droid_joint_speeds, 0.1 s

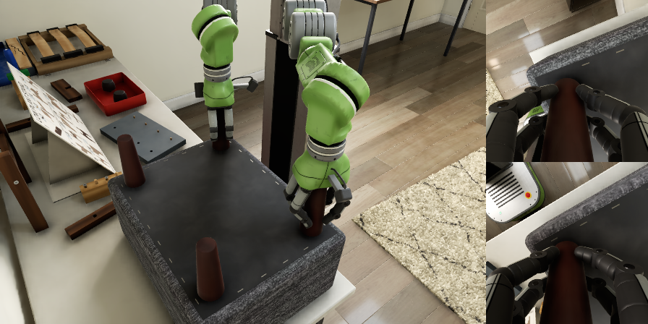R joints -56 53 2 54 127 139 120, 411 298 236, 0 0 -100, 46 89 0, 16, tips 19 -16 145, 18 16 146, -18 18 146, -18 -19 146. L joints 52 22 64 16 135 127 -120, 410 627 236, 0 0 -100, 92 -38 0, 19, tips 19 17 146, 18 -18 146, -18 -17 145, -18 17 146. Torso joints 750. Base. Camera 785 930 744, -44 -63 -64, -82 57 0

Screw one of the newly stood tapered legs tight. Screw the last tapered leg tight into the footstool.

[0.00, -0.03, 0.03, -0.02, 0.05, -0.05, 2.04, 0.98, 0.005, -0.060, 0.021, -0.005, 0.106, 0.040, -0.005, 0.106, 0.040, -0.005, -0.110, 0.040, -0.01, -0.01, -0.13, 0.19, -0.08, 0.10, -2.06, 0.96, 0.005, 0.066, 0.025, -0.005, -0.105, 0.040, -0.005, -0.090, 0.035, -0.005, 0.105, 0.040, 0.010, 0.000, 0.000, 0.00]
